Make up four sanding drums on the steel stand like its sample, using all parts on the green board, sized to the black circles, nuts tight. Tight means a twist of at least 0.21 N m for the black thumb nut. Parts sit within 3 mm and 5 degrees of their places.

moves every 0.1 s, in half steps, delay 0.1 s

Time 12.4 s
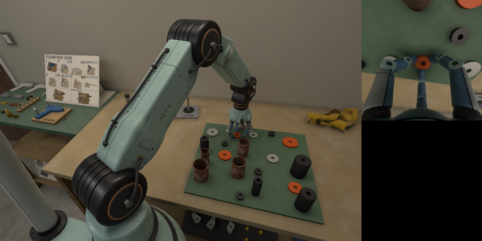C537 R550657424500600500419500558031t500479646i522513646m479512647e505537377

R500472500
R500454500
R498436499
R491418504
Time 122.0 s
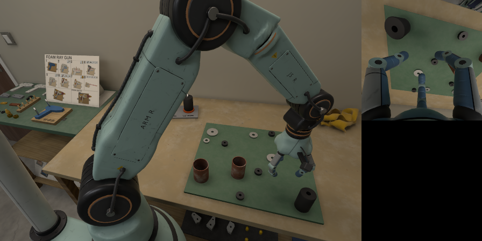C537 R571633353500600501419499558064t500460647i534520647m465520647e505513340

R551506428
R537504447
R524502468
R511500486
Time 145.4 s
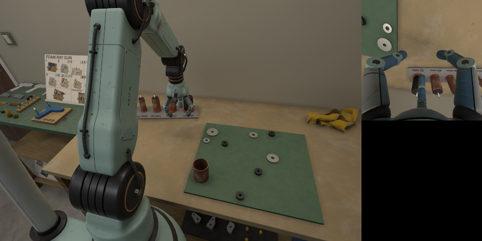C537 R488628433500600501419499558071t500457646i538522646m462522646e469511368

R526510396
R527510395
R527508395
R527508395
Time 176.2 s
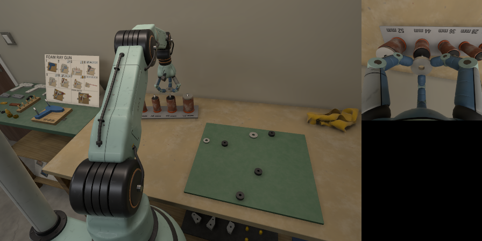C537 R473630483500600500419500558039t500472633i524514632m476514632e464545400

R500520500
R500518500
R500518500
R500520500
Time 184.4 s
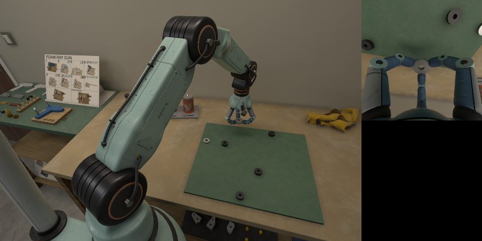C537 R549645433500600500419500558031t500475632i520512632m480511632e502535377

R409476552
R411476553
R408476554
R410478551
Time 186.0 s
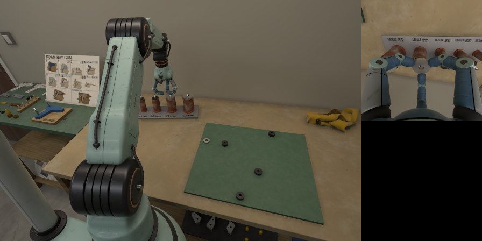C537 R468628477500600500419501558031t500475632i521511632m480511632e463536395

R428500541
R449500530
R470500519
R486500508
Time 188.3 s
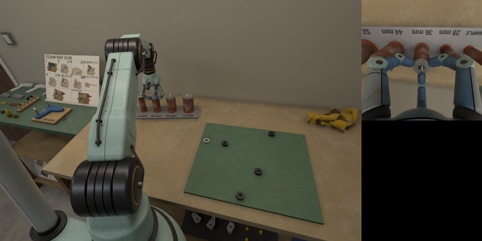C537 R452640486500600500419500558031t500475632i521511632m480511632e454550403

R500500500t500501500i499499500m501499500
R500498500t500499500i501501500m499501500
R500494500t500497500i503502500m497502500
R500486500t500495500i504503500m496503500
R500476500t500493500i506504500m493504500
R501460498t500496500i504503500
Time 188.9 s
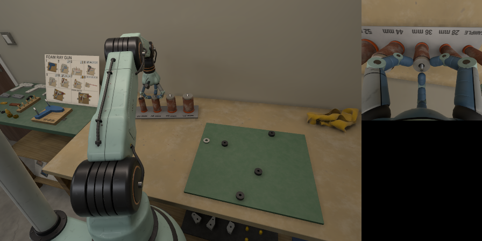C537 R452638486500600500419500558039t500471632i524513632m477513632e454550403

R508446491
R530452467500502500500m499501500
R553468441
R565490427500502500500
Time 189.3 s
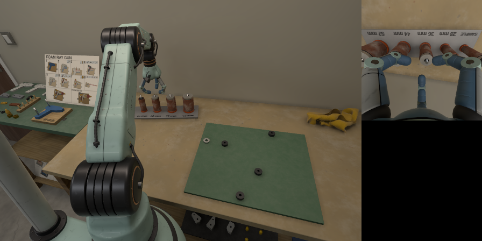C537 R457628481500600500419500559047t500468632i527516632m473516633e456542399

R569508422
R569520422497504501500
R569526422
R569528422500502500500
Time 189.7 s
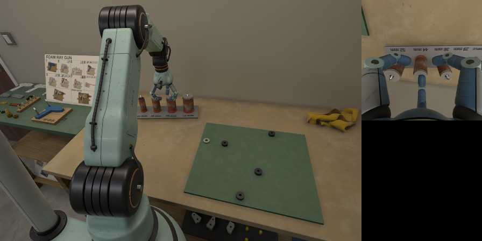C537 R472630464500600500420500561047t500468632i527516632m473516633e463528389

R569528422500502500500
R569528422498504499500
R569528422
R567528424498502499500
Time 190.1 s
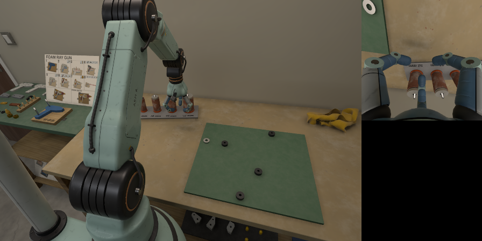C537 R488637447500600500422499562047t500468632i527516632m473516633e470521381

R567528424498504499500
R569528422
R567528424500502500500
R561526432500502500500
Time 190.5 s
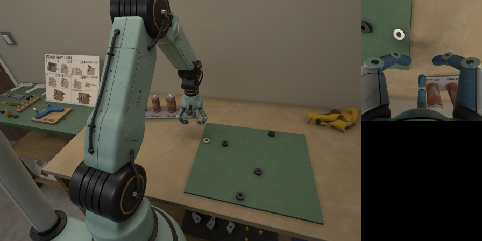C537 R503643431499600500423499564047t500468632i527516632m473516633e477518375

R553522441498502499500
R538516457498502499500
R524510472
R511504486
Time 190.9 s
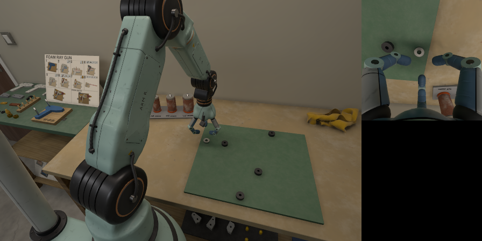C537 R513647420499600500424499565047t500468632i527516632m473516633e483518372

hold
R500500500
hold
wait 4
R500520500t500501500i498499499m502498499
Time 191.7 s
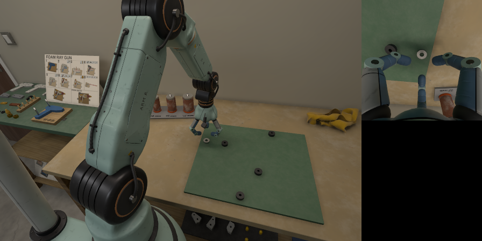C537 R514647419500600500424500565047t500468632i527516632m473516633e484518371

R500540500t500507498i491495496m509494495
R500552500t500502500i497498499m503498499
R500550500t500507497i490495496m510494495
R500540500t500499502i502501503m498502503
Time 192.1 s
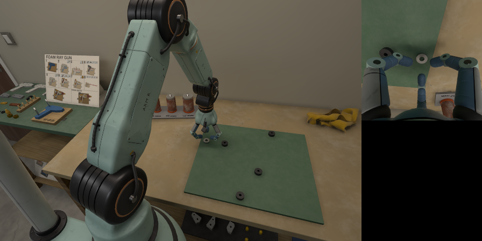C537 R514655418499600500424500565036t500473631i522513630m478512630e486522375

R500526500
R500516500t500498502
R500510500
Ri501501500m499500500
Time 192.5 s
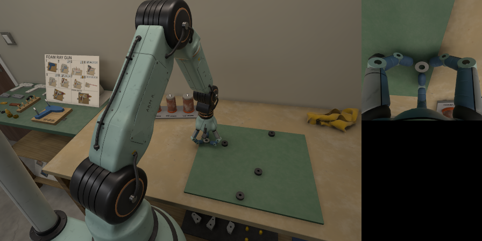C537 R514661418499600500424500565038t500472633i523513633m477514632e488526378

hold
R500504500
Ri502501501m498500501
Rt500505501i497498501m503498501
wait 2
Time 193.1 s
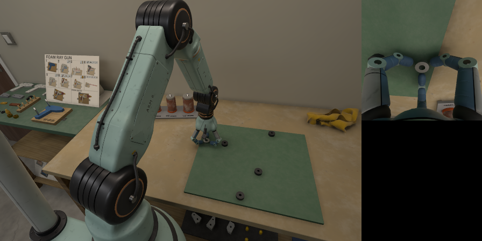C537 R514661419500600500424500565038t500473632i523513632m477514632e488526378

Rt500503500i496498500m504497500
Rt500503500i496498500m504497500
Ri496498500m504497500
Rt500503500i496498500m504498500
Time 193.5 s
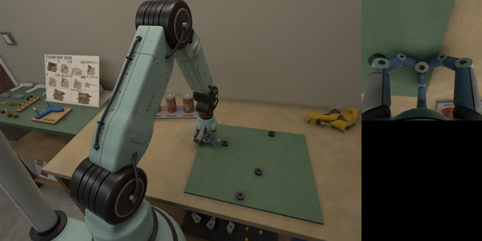C537 R514661419500600500424500565027t500478632i519511632m481511632e488526378

Rt500499499i499499499m501499499
Rt500501498i496498497m504498497
hold
Rt500503499i496498498m504498498
Ri496498499m504498499
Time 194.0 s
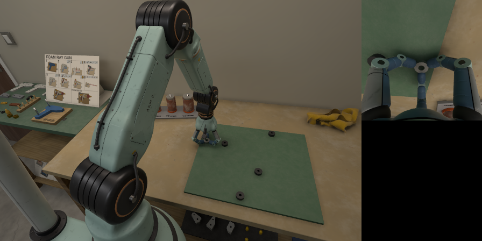C537 R514662419500600500424500565024t500479631i517510631m483509631e488526378

hold
R500496500
R500490500
R500482500
R497472501
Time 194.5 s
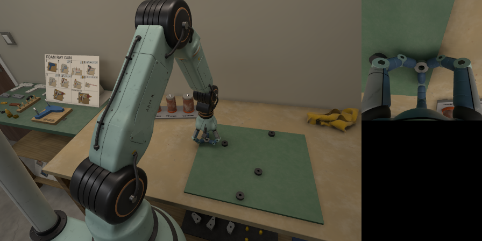C537 R514660419500600500424500565024t500479632i517510632m483509632e488526378

R490458508
R479448520
R457450539500498500500
R438456556500496500500
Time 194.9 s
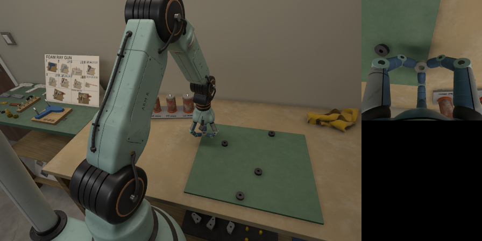C537 R510651422500600500424500565024t500479632i517510632m483509632e484521374

R427466566500494500500
R423470568500494500500
R423472568500496500500
R423472568500496500500
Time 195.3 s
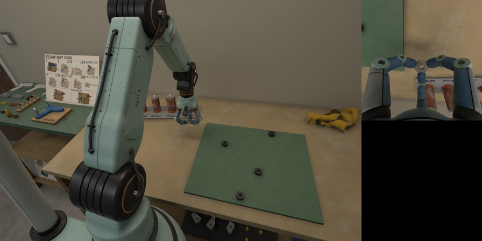C537 R494643436500600500421501562024t500479632i517510632m483509632e475519377

R423474568501494503500
R423474568501494503500
R423474568
R423472568502496501500
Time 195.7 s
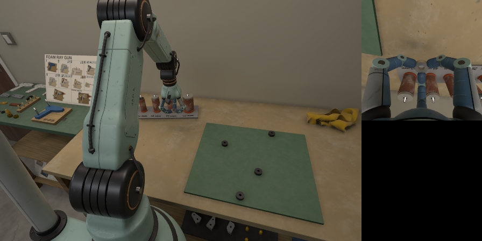C537 R477637450500600499419500558024t500479632i517510632m483509632e467521381

R422472570502494501500
R423474568500494500500
R422476570500496500500
R423480568502496501500i497497498
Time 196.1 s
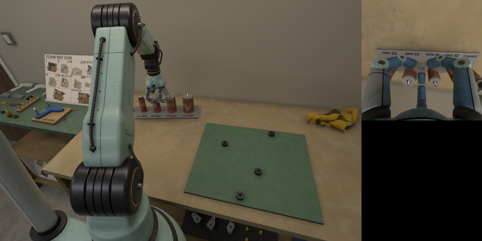C537 R459631465501600499417501556024t500479632i517510632m483509632e459526388

R422486570502494501500
R423492568502494501500
R429498562502496501500
R439498554502496501500
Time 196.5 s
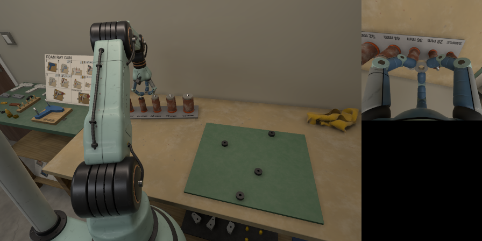C537 R442628480500600500415500552024t500479632i518509632m483509632e451537396

R456500541
R473500526
R488500512
hold
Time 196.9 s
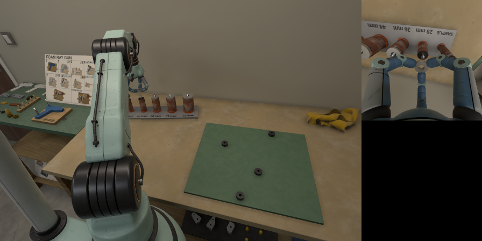C537 R433628487500600500414500551024t500479632i518509632m483510632e445549402

hold
hold
hold
Rt500502500i496498498m503497498
hold
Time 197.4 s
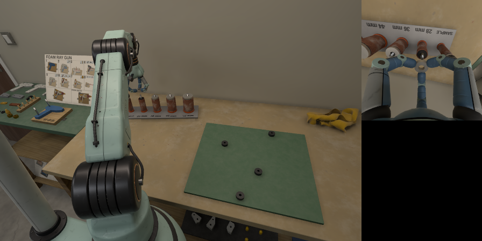C537 R433628487500600500414500551024t500479632i518509632m483510632e445550402

hold
R499518502
R499534502
R499534502
